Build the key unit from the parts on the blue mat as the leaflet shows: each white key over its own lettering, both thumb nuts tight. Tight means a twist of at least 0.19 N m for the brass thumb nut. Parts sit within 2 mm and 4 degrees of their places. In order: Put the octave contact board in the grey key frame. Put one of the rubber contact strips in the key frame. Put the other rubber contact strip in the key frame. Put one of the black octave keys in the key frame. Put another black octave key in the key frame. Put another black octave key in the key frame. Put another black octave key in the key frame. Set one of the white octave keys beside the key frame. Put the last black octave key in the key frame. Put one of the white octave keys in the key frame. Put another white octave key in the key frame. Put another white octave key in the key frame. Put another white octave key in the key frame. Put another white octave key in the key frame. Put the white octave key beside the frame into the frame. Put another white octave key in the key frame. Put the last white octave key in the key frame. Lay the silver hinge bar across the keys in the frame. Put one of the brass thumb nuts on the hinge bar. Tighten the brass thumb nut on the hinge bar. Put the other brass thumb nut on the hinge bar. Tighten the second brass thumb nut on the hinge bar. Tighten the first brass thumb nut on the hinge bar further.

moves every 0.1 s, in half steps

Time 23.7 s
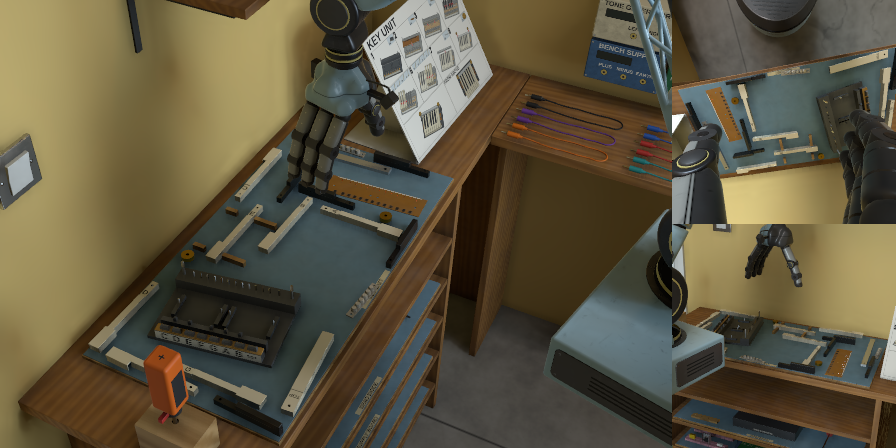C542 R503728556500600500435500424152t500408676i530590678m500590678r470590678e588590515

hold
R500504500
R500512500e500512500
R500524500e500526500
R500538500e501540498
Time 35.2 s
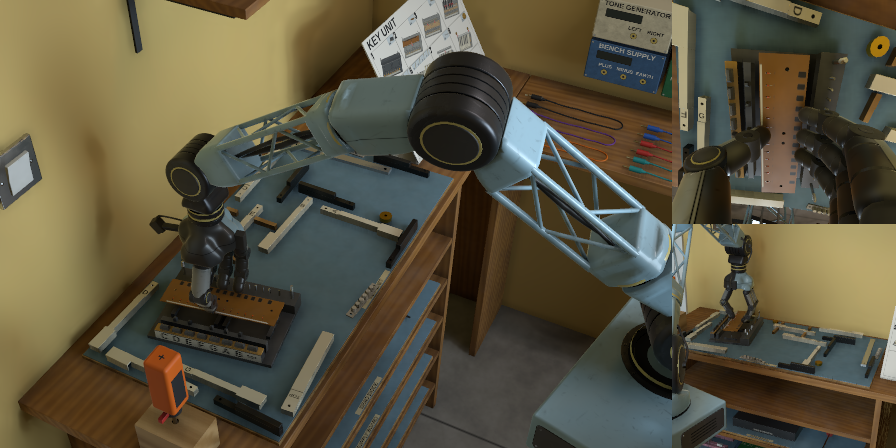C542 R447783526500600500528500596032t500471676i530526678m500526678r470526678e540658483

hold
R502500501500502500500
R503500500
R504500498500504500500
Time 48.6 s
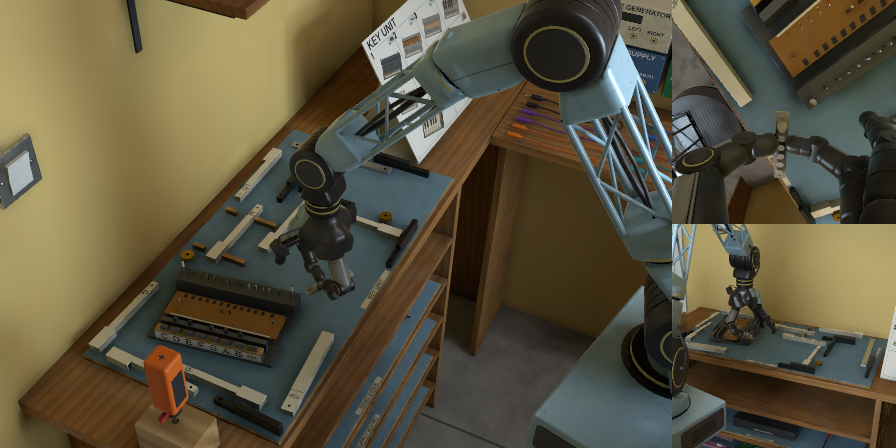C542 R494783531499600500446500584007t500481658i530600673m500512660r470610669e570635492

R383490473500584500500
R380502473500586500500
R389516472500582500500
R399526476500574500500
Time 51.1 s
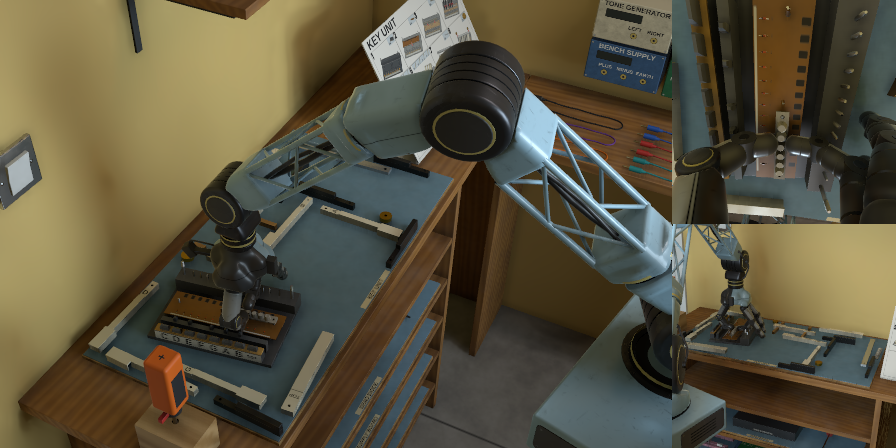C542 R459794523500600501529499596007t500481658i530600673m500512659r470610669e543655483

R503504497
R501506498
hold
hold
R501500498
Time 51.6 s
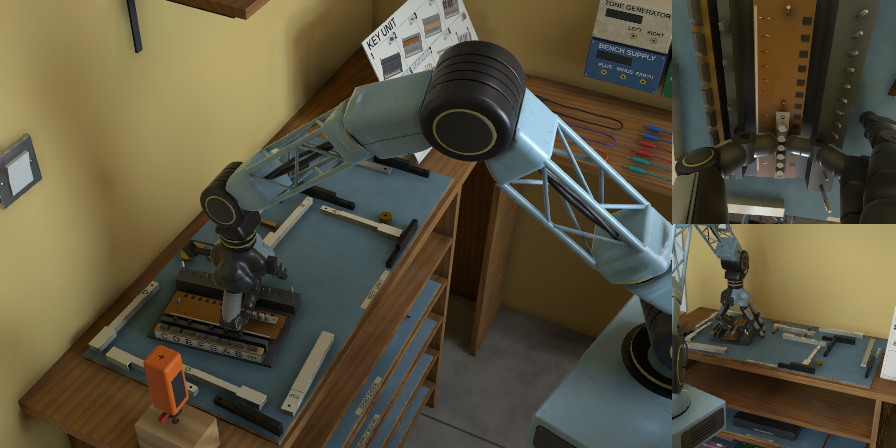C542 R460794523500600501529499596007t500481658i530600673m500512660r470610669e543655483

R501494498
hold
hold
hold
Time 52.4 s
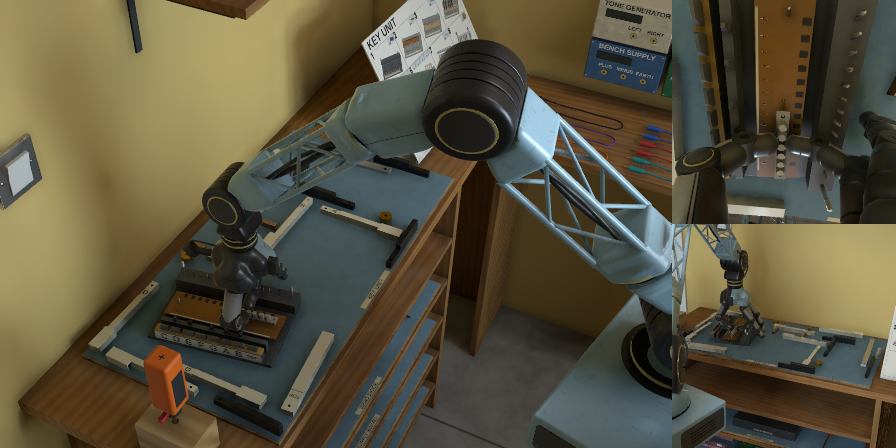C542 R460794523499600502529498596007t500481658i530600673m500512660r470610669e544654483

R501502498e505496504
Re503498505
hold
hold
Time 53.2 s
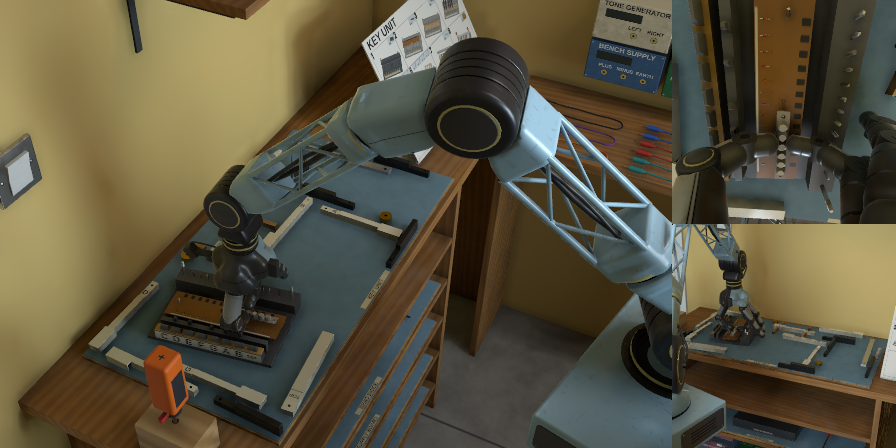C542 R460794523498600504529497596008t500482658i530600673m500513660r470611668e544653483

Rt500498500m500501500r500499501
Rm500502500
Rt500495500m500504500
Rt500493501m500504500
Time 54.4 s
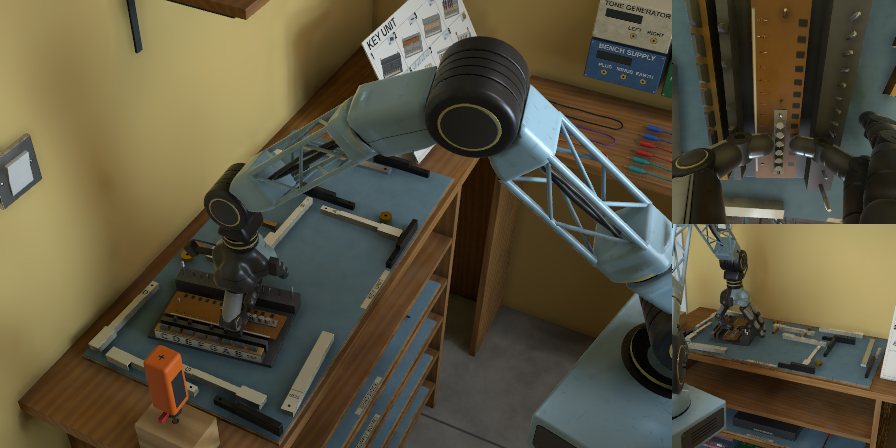C542 R460794523498600503530498595017t500476657i530600673m500516659r470610669e544653484

Rm500505501
Rt500493503m500505502
R501496493t500491503i500510494m500509502r500506496
R501486493i500517490m500510502r500509493
R503470503502496501500i500518489r500511491
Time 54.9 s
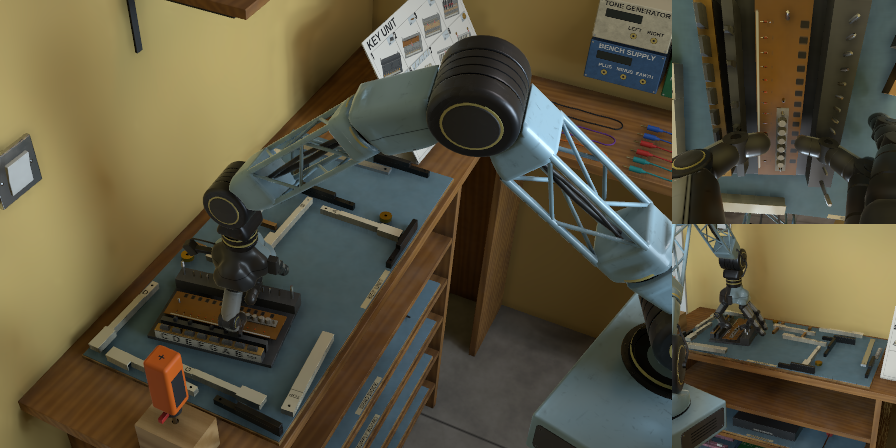C542 R460792522498600503530498595030t500470659i530612667m500524661r470614666e545653483

R506454518500496503500i500514490m500503500
R510450546497496503500t500503499i500509493m500498499r500509492
R516462573495494506500t500507498i500506495m500496499r500508493
R520478599493490508500t500508498r500505496e520492560
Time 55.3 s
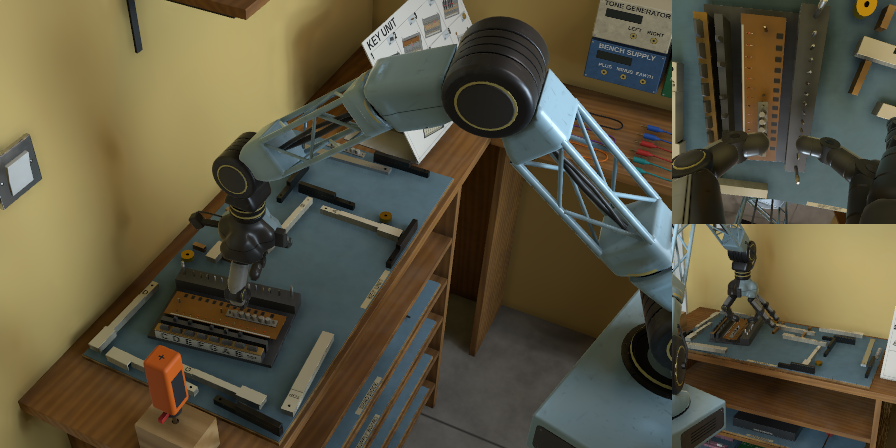C542 R462784533495600501526500597028t500472658i530623658m500523660r470621661e550649488

R526490623491490511500r500505496e515500574
R528496636489488509500t500503500i500501499
R530500640490488512500i500501499
R530500640490488512500r500502498
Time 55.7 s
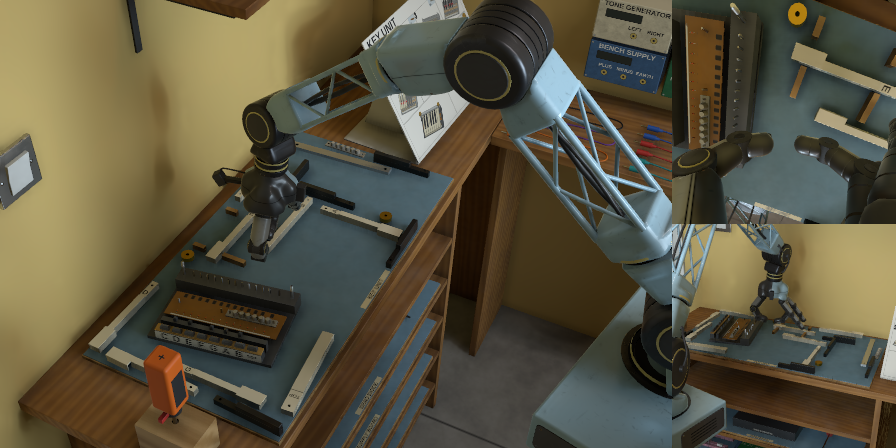C542 R467783556489599495518507598023t500476658i530624657m500522660r470623659e553649504

R530500640491490513500
R530500642491488513500
R532500647491488513500
R533500651491488513500
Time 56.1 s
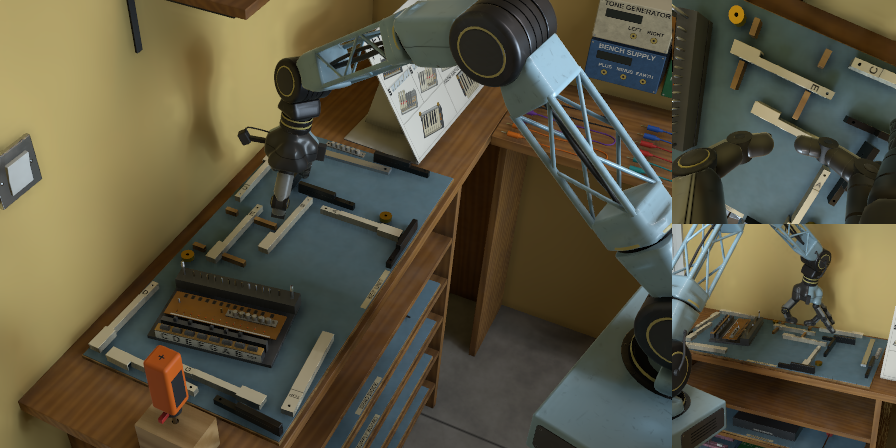C542 R474783588481597486508515598023t500476658i530625657m500522660r470623659e558655525

R532500652493488515500
R532500649491488516500
R529500634493490515500
R526502613494492513500
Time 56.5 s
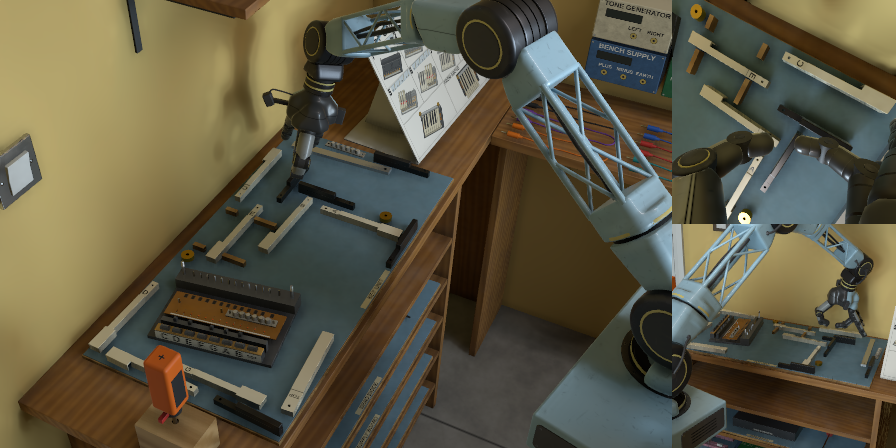C542 R480783616473594479498521598023t500476658i530625657m500522660r470623659e564666547

R517502578496496510500
R511500552498498506500
R505500525
hold
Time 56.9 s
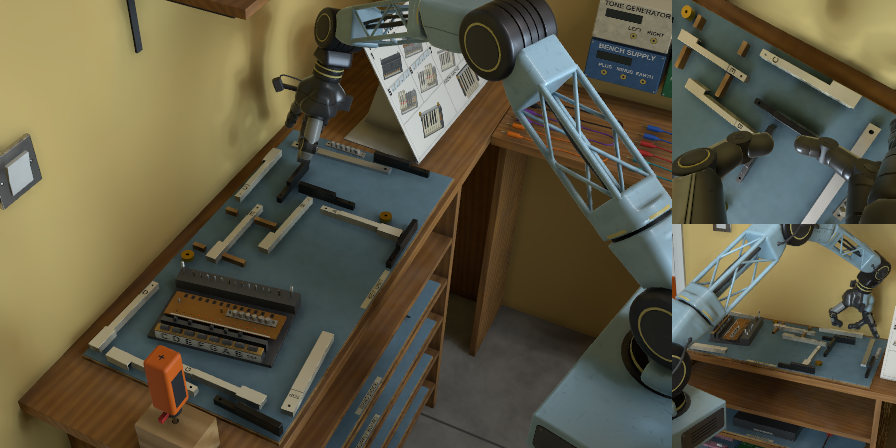C542 R482783625470593477495523597023t500476658i530625657m500522660r470623659e566673556

R502500501502500501500
hold
hold
R500504500
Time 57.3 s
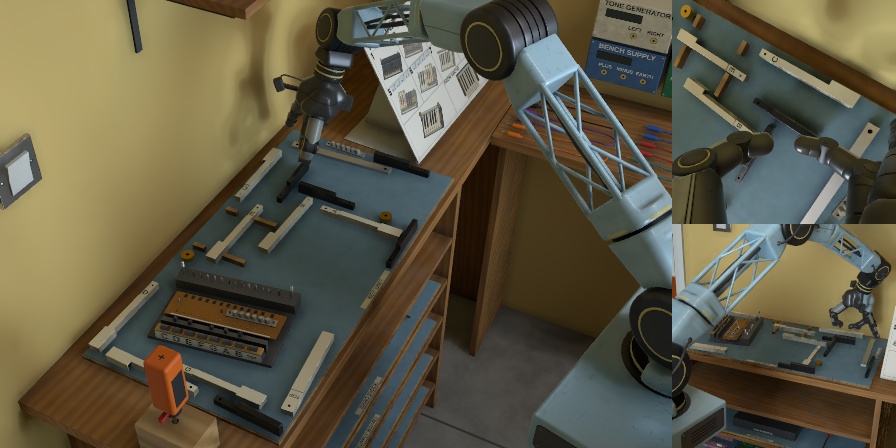C542 R482783625470593477495522597023t500476658i530625657m500522660r470623659e567673556

R500510500
R500518500
R500524500500498500500
R500526500
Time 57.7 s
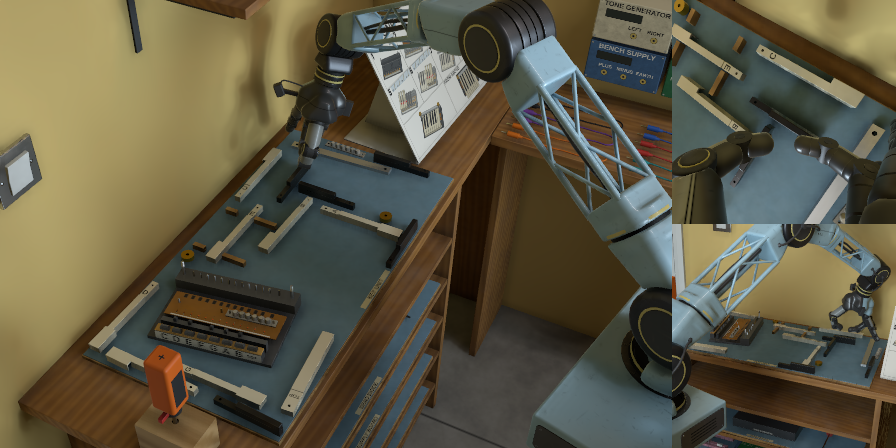C542 R482786625470593477495522597023t500476658i530625657m500522660r470623659e566674556

R500526500
R500518500
R498514499
R497506495
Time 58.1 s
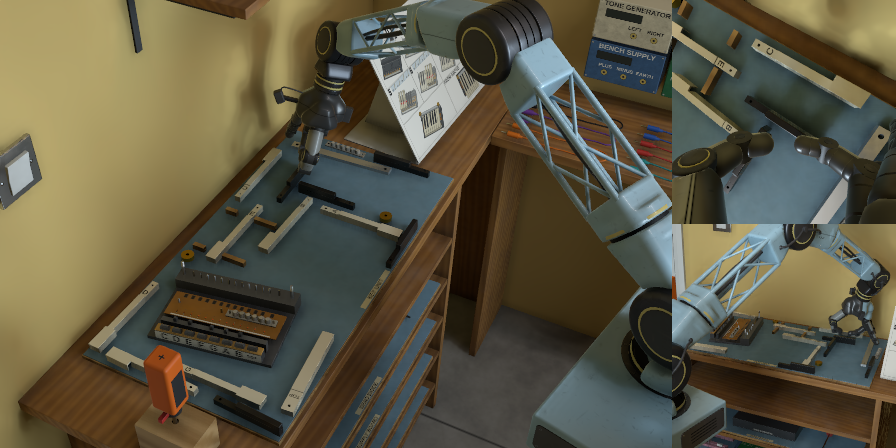C542 R482790625470593477494522597023t500476658i530625657m500522660r470623659e565676558

R496504486
R491500477
R488500471
R488498474
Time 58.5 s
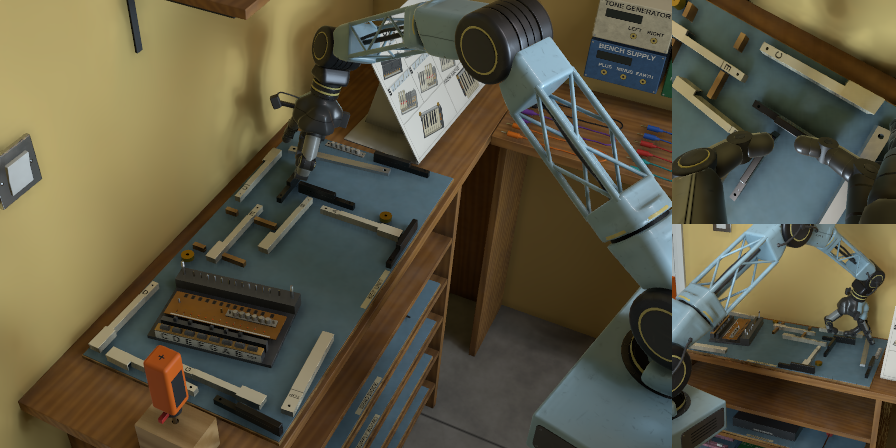C542 R480791621470593477495522597023t500476658i530625657m500522660r470623658e565674556

R491498479r500503497
R496494489
R497490495
R500482500
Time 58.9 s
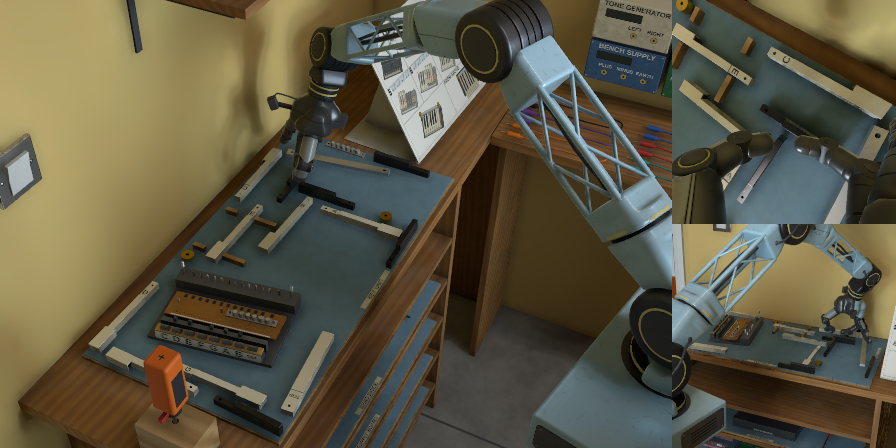C542 R479790619470593477494522597023t500476658i530625657m500522660r470623658e564673554

R500478500
R500480500
R500486500
R500492500
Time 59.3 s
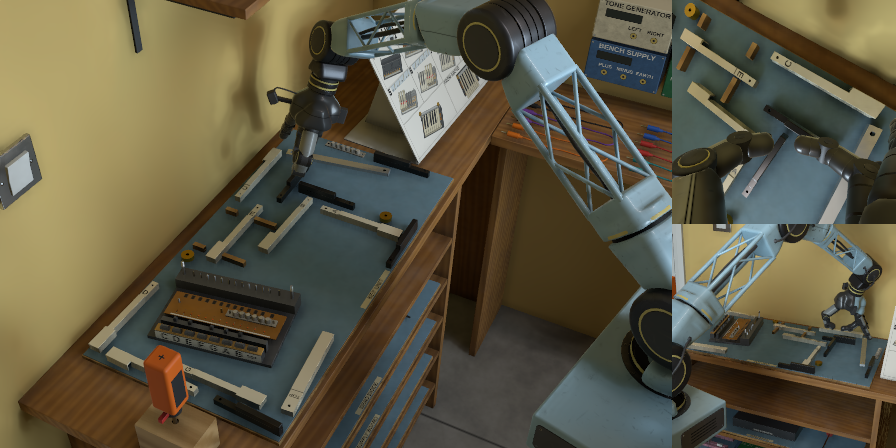C542 R479786619470593477494522597023t500476658i530625657m500522660r470623658e565671553

hold
hold
hold
R500500500504494501500
R503498500507484501500
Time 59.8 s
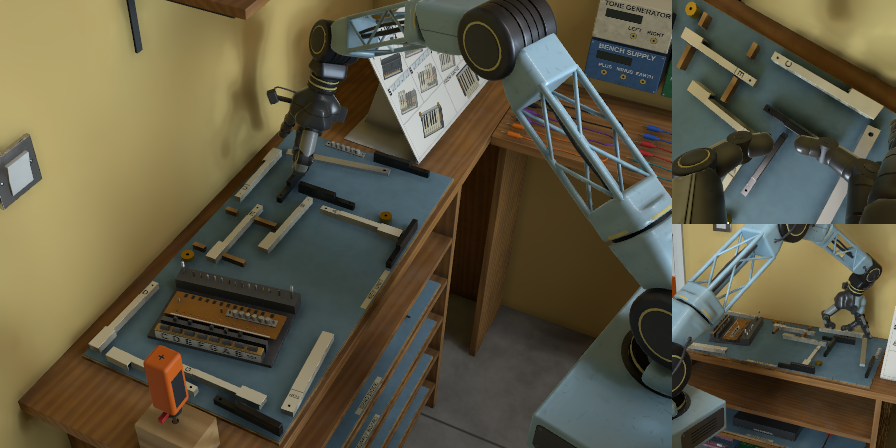C542 R479786619470593478493521597023t500476658i530625657m500522660r470623658e565671553

R505496497513468503500
R507494498519452506500
R510492498526432507500
R513492501530416505500
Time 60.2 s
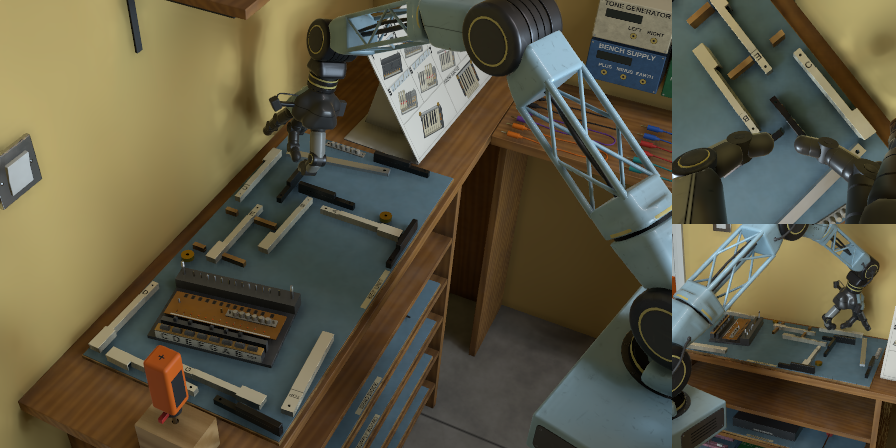C542 R481785618475595481455506589023t500476658i530625657m500522660r470623658e567669553

R516494503530406505500
R519494509531400503500
R521496516530398502500
R520498520528398501500
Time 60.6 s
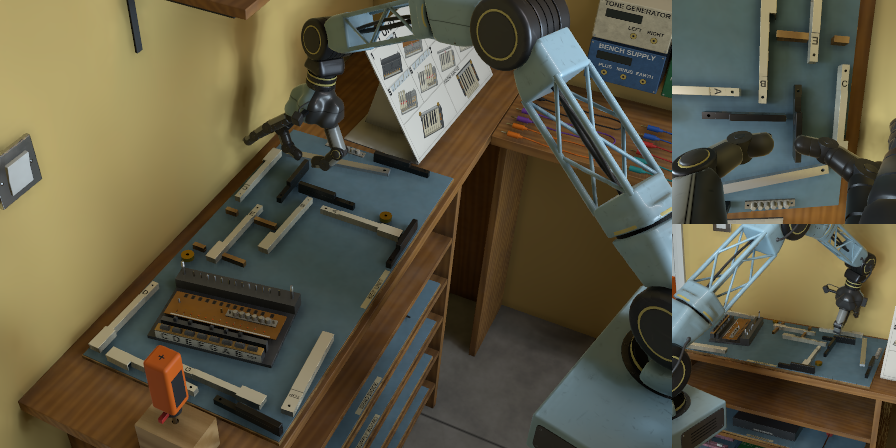C542 R484784620482597487412491547023t500476658i530625657m500522660r470623658e570668554

R523502528524398500500
R522504535523396498500
R523506541521398497500
R520510544518400494500
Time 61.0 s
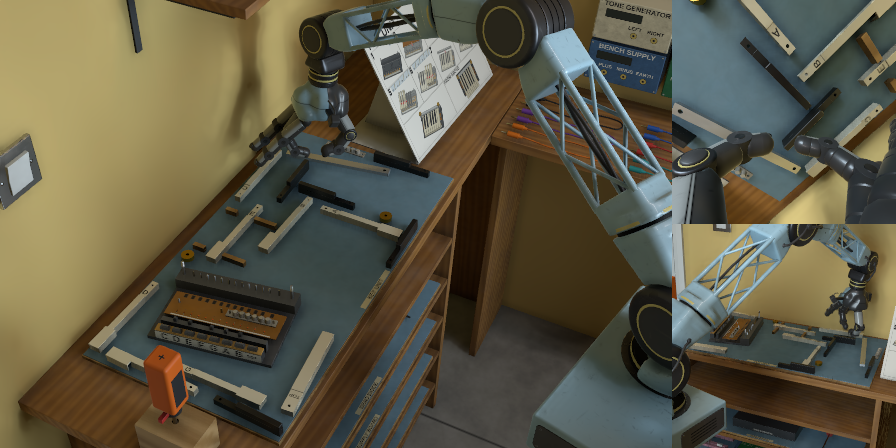C542 R490785628491599494406490468023t500476658i530625657m500522660r470623658e573670558

R522514554517408493500
R523516559514416493500
R523520565511432494500
R523520568507448495500
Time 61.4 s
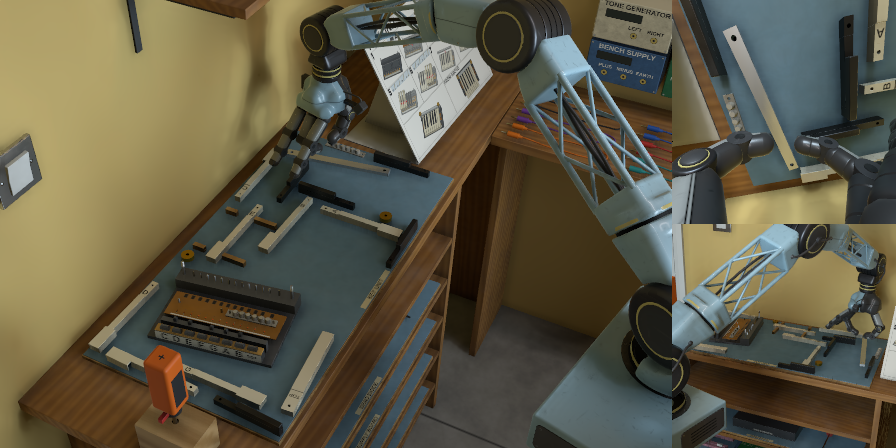C542 R494788640498600499437498422023t500476658i530625657m500522660r470623658e574677565

R520520568504468495500
R520520565503484497500
R515516553
R511514542
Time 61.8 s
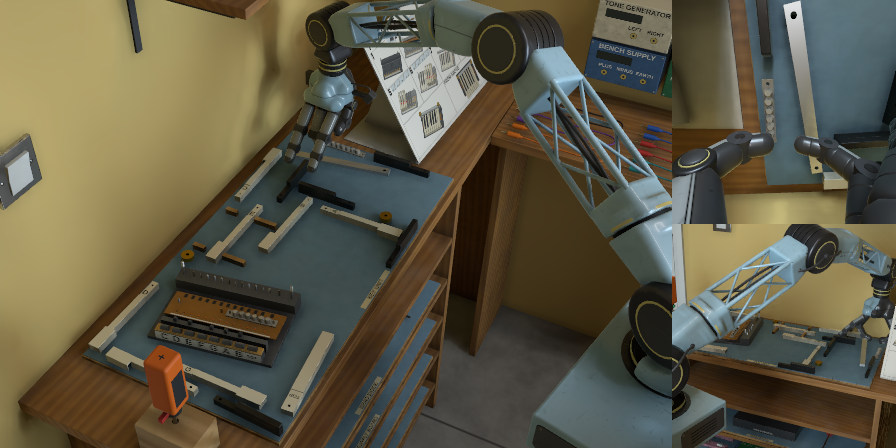C542 R498792652500600500446499416023t500476658i530625657m500522660r470623658e574687571

R508510531
R506508521
R503504508500500500500
hold
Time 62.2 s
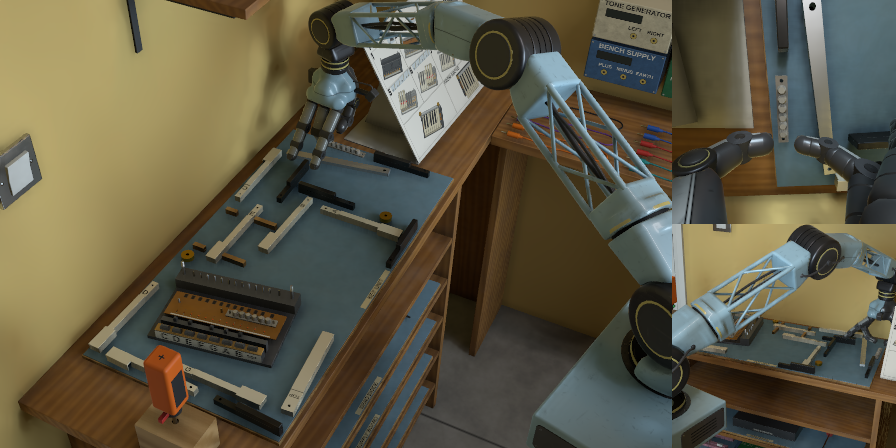C542 R499793655500600500446499416023t500476658i530625657m500522660r470623658e574691573

R500498500
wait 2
R500504500r500502498
R500508500502500501500t500502499i500498502m500497499r500500499
R501518498t500501500i500501500m500499500r500502498
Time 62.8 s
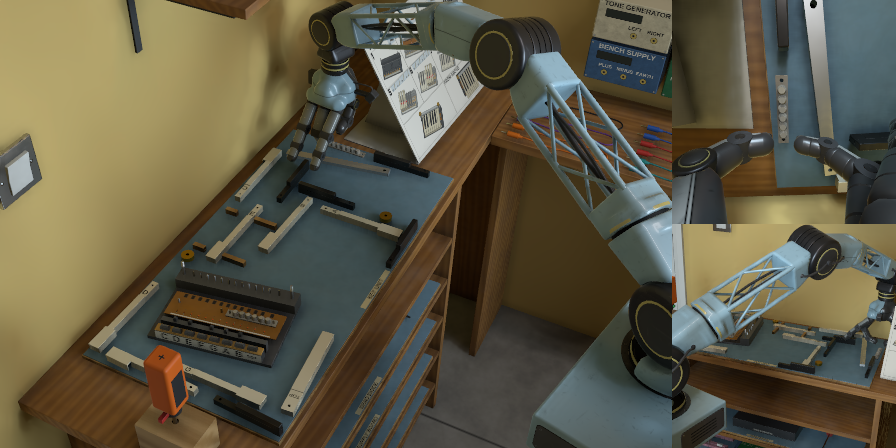C542 R499794656499600500446500416022t500476658i530624657m500522660r470622659e574691573

R503522500503500500500t500501499i500500501m500498499r500502498
R502526501t500503499i500496504m500496499r500501499
R500526500t500499500i500499500m500499500r500504496
R500520500t500501499i500498501m500497499r500502498
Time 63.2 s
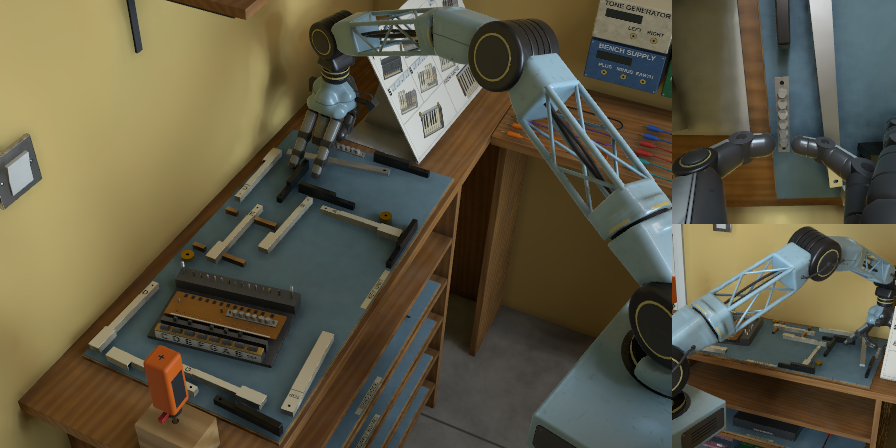C542 R499799656500600501446501416017t500478657i530622659m500518659r470620662e574692574

R500514500t500500501i500503497m500501501r500505496
Ri500503498
Rr500507494
hold
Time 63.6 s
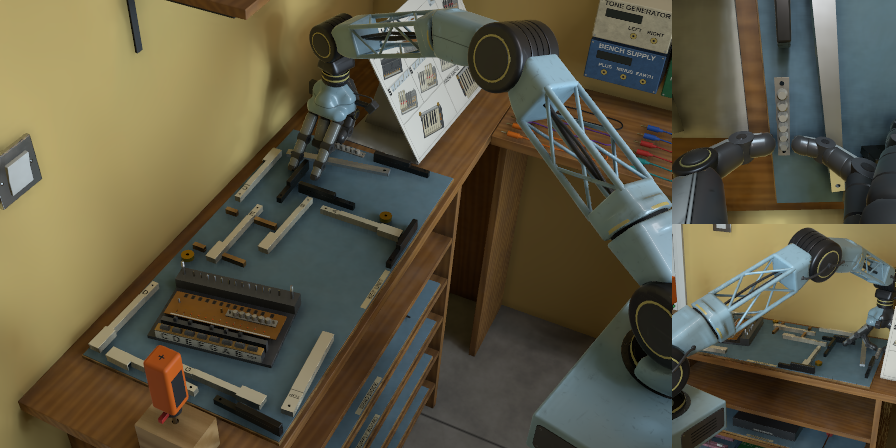C542 R499801656499600501446501416018t500478658i530625656m500519660r470624658e573693574

Rr500502498
hold
R500502500
R500504500
Rm500501501
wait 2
Rt500504500m500497500
Rt500505500m500495500
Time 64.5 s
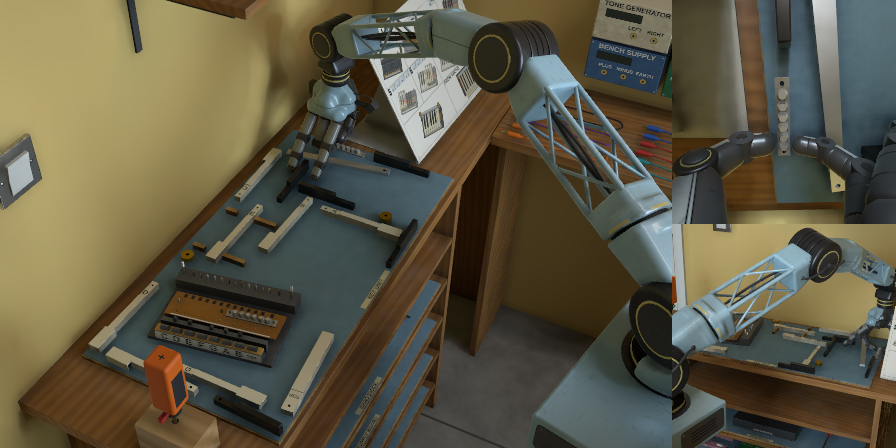C542 R499801656499600501446501416017t500479658i530625657m500519660r470625657e573693574

Rt500505500
Rt500504500m500495500
Rt500504500m500495500
Rm500495500
